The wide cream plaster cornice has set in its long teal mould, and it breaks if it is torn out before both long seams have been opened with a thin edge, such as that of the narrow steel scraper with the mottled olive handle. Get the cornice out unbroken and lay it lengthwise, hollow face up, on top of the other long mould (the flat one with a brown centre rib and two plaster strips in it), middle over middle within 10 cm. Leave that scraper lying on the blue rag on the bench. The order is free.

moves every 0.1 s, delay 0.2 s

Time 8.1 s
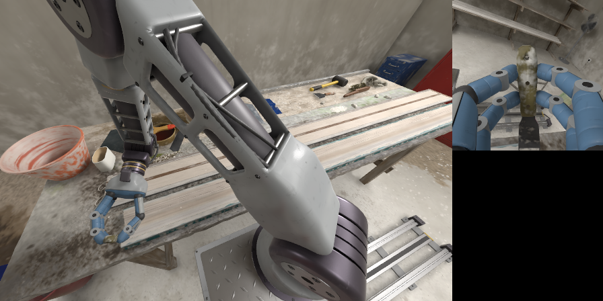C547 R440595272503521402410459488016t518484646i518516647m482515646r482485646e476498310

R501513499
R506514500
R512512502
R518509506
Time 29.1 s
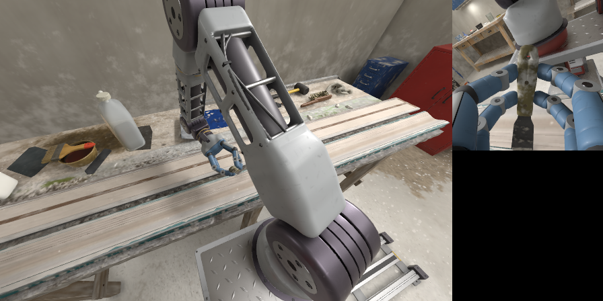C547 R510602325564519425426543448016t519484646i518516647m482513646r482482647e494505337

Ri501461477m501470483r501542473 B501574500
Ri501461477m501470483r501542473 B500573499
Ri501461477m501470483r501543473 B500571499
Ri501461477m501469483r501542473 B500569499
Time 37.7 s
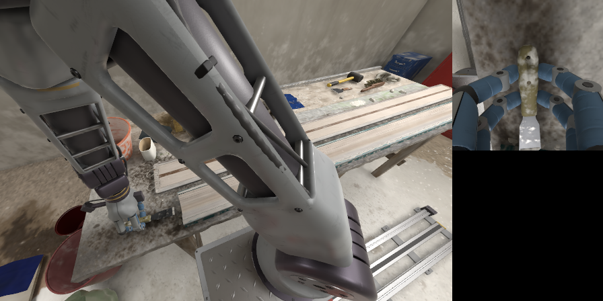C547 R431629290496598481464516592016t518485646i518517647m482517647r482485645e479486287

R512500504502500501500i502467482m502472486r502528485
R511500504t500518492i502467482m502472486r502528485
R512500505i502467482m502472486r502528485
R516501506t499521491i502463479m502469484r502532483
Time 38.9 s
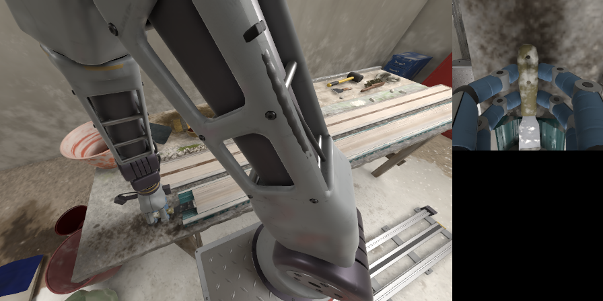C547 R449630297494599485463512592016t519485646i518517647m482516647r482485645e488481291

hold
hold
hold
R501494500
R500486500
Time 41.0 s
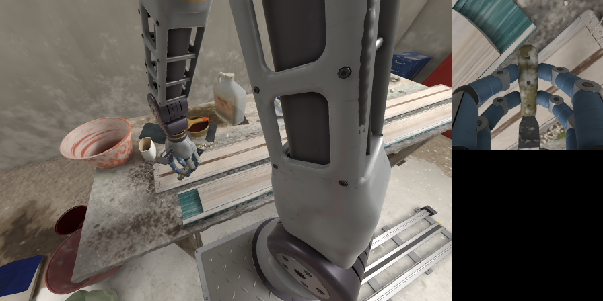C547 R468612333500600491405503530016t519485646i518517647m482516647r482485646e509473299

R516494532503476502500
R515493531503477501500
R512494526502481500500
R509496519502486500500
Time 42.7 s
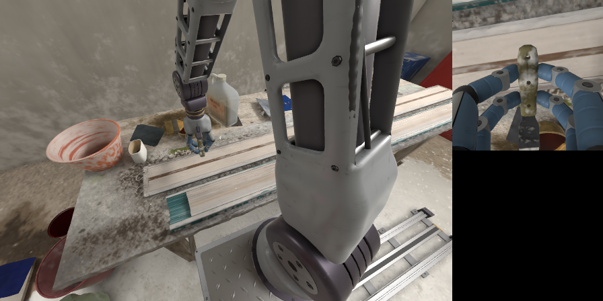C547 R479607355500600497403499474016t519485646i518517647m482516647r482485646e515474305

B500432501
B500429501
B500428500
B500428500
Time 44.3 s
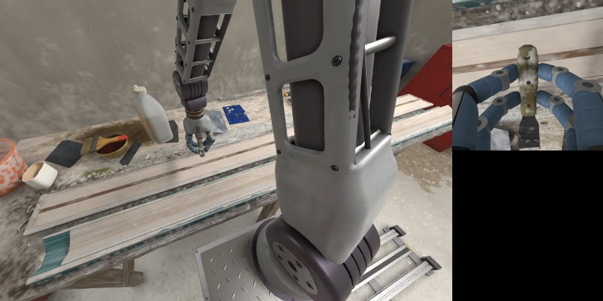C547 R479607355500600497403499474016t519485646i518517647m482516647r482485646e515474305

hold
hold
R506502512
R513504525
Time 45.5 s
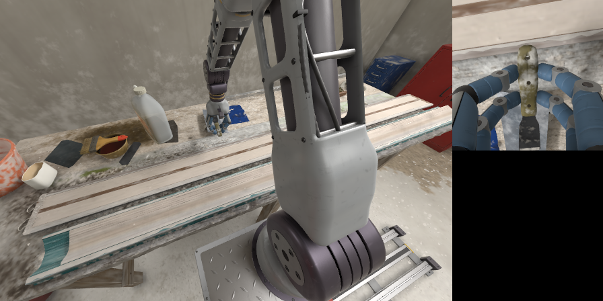C547 R495612391499600497403498474016t518485646i518517647m482516647r482485646e520484326

R527508558m501462478
R528508558
R527508556
R526510554
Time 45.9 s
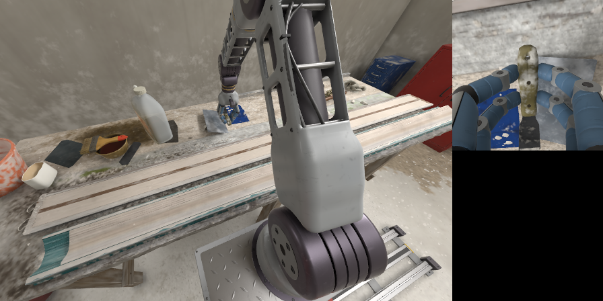C547 R506616415499600497403498474016t518485646i518517647m482516647r482485646e524495341

R521514545
R515519535
R509523527
R507525522
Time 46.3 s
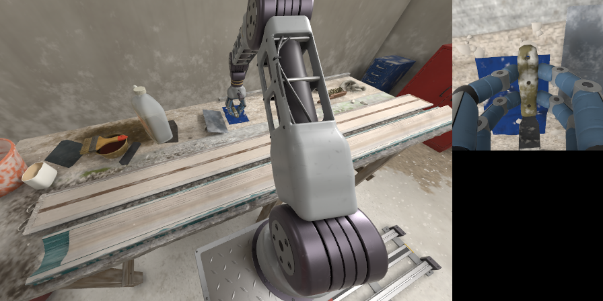C547 R516621436499600497403498474016t518485646i518517647m482516647r482485646e529510355

R505522515
R503519509t500524488i501462478m501465481r501536478
R501513504t500519492i501469485m501473487r501529485
R500508502t500519491m501473487r501529484
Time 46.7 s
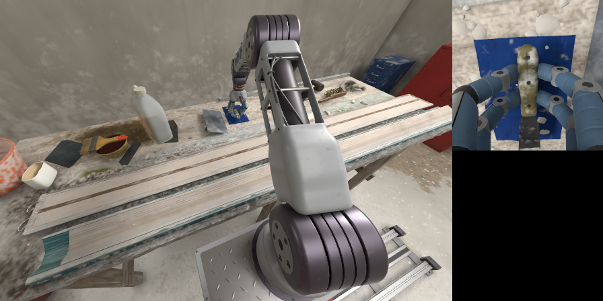C547 R518630444499600497403499474016t518485646i518517647m482516647r482485646e530523362

R500503500
Rm501472487
Ri500468484m500471485r500527487
hold
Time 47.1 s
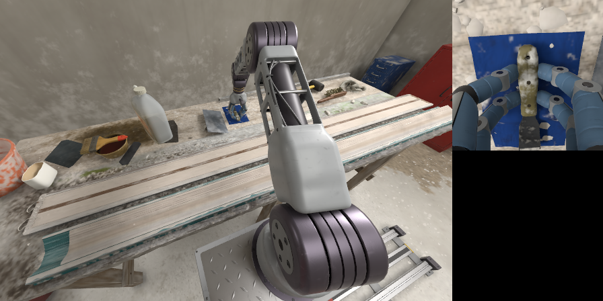C547 R519634445499600497403499474016t518485646i518517647m482516647r482485646e530526363

Rt500518492i500469485m500472486
Rt500504499i500486494m500488495r500511496
R500499500t500475504i500521503m500522503r500477504
Rt500456502i500546500m500547500r500452501
R500498500t500454499i500552498m500552498r500448498
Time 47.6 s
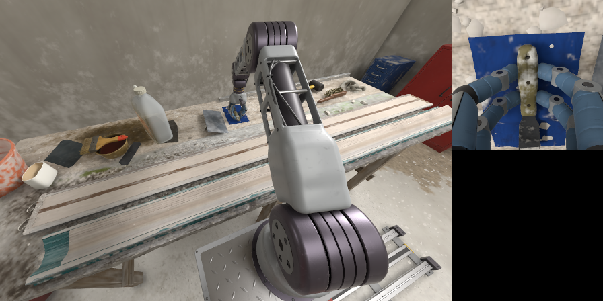C547 R519633445499600498403499474018t519483647i518517647m482517647r482484646e530525363

Rt500470496i500535496m500536496r500457495
R500499500t500487497i500514497m500514497
R500494500r500496499
R500487500r500503501
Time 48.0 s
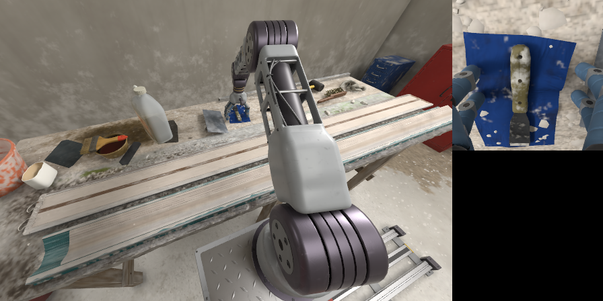C547 R519633445499600498403499474113t519436647i518565647m482566647r482432646e530525363

R500479500r500505502
R501475499500501500500
R507475494500503500500t500501500
R517479488500506500500r500501500
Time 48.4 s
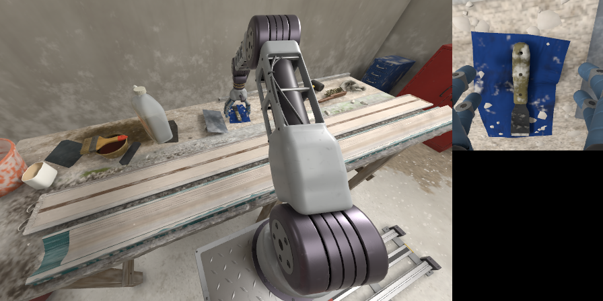C547 R519627445499600498403499474117t519433646i518566647m482567646r482433646e530523362

R532484478500512500500
R544490469500517500500
R551493463500520500500
R551494462500521500500
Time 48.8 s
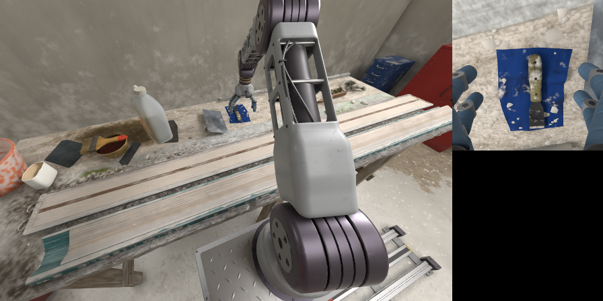C547 R528619438499600498401499486116t519434646i518566647m482567646r482434647e534513357

R552494462500521499500
R552494462500520499500
R552494462499520500500
R552494462499520500500
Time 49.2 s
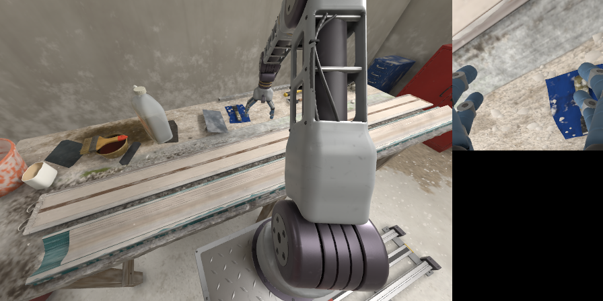C547 R549616423499600499401499516116t519434646i518566647m482567646r482434647e545499348

R552494463500520499500
R551494463500520499500
R551494463500521499500
R552494463500521499500
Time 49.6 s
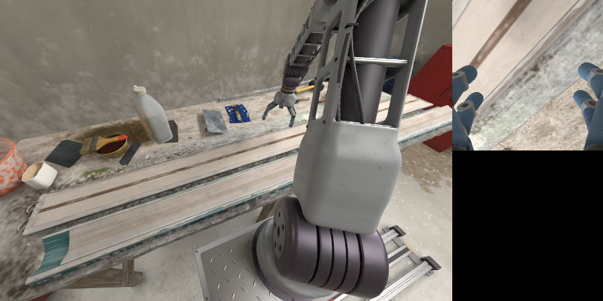C547 R571614408499600500410499543116t519434646i518566647m482567646r482434647e556491338

R552493462499520500500
R552494462499520500500
R552494463500520499500
R552494463500520499500
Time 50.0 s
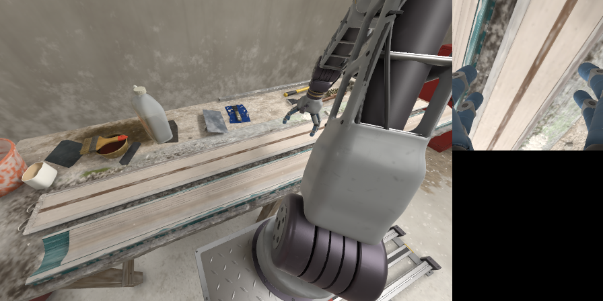C547 R593611392499600500426499568116t519434646i518566647m482567646r482434647e566485328

R552494463500520499500
R550494463500520499500
R541495469500517499500
R529497478499512500500
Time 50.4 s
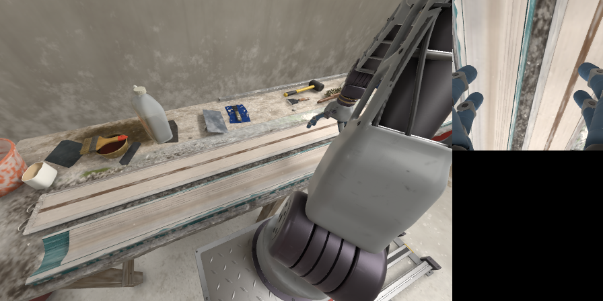C547 R615609377499600501449499586116t519434646i518566647m482567646r482434647e575482319

R515498489499506500500
hold
R501500500
hold
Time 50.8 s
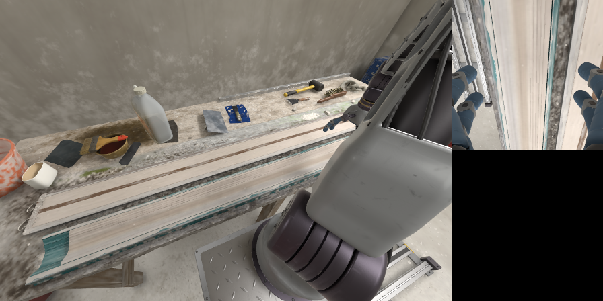C547 R625607369499600500463500593116t519434646i518566647m482567646r482434647e581482314

hold
B500498500
B500494500
B500488500
B500482500
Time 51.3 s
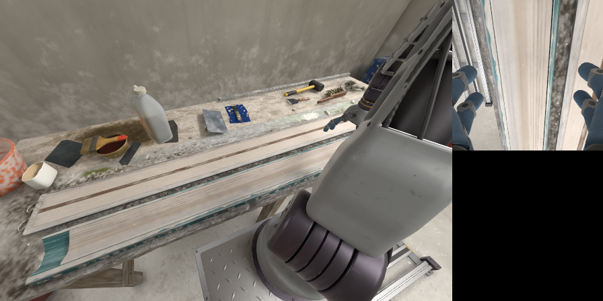C547 R625607369500600500462500593116t519434646i518566647m482567646r482434647e581482314

B500476500
B500471500
B500467500
B500462500
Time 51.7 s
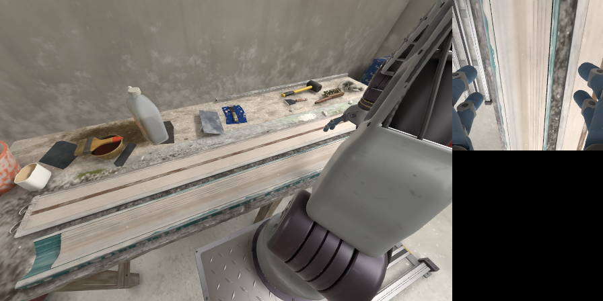C547 R625607369500600500462500593116t519434646i518566647m482567646r482434647e581482314

B500458501
R500500500 B499453501
B499449500
B500445500
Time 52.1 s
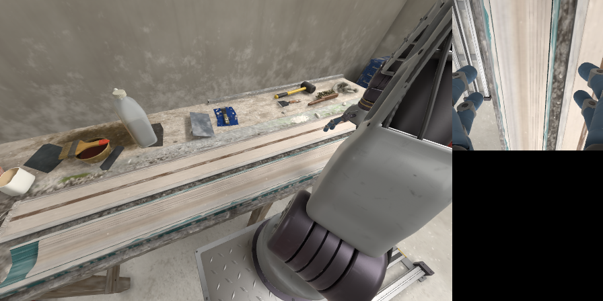C547 R625607369500600500462500593116t519434646i518566647m482567646r482434647e581482314

B500441500
B500438500
B500435500
B499432501
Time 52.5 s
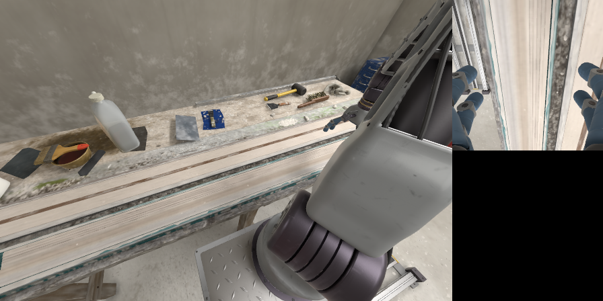C547 R625607369500600500462500593116t519434646i518566647m482567646r482434647e581481314

B499429501
B500427500
B500425500
B499424500
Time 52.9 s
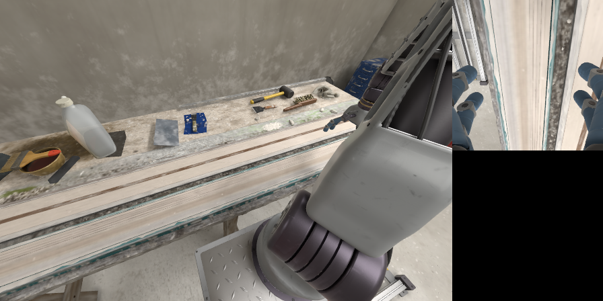C547 R625607369500600500462500593116t519434646i518566647m482567646r482434647e581482314

B499423501
B499422500
B499421500
B500421500
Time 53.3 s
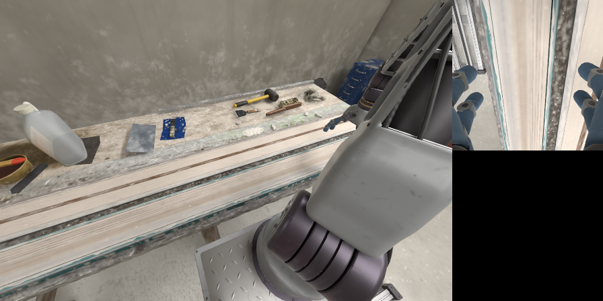C547 R625607369500600500462500593116t519434646i518566647m482567646r482434647e581482314

B500421501
B499422501
B499423500
B499425500
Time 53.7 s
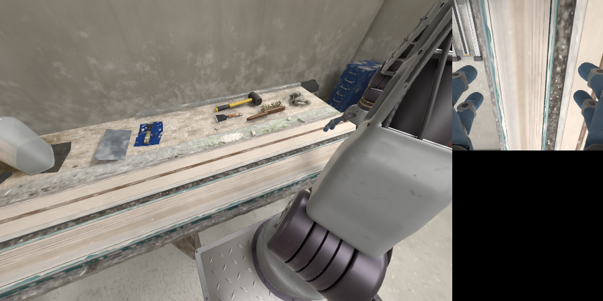C547 R625607369500600500462500593116t519434646i518566647m482567646r482434647e581482314

B499426500
B500428501
B500430501
B499433500
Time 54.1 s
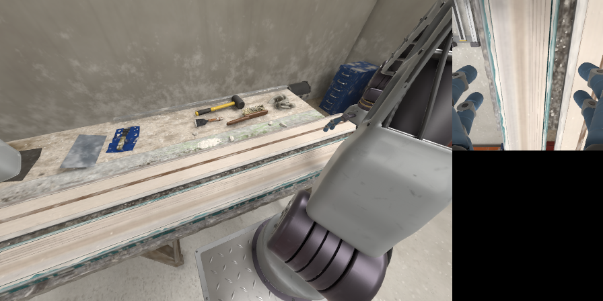C547 R625607369500600500462500593116t519434646i518566647m482567646r482434647e581482314

B499436500
B499440500
B499443501
B500447500
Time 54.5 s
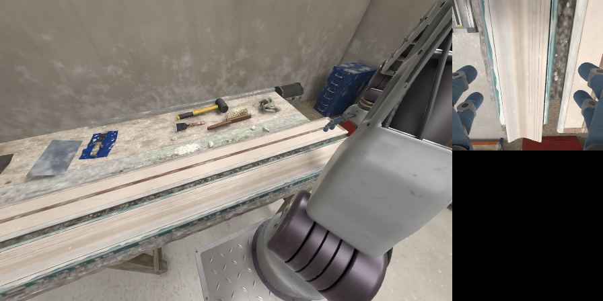C547 R625607369500600500462500593116t519434646i518566647m482567646r482434647e581482314

B500451500
B499456500
B499460500
B500464500
